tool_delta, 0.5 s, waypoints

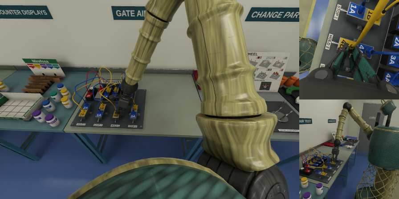R -189 604 475, -38 92 1, 5 0 100, 14. Base. Head -30 46. Camera 669, 0 72 69, 100 0 0

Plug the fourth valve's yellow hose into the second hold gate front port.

R500499499500500500513 E501500
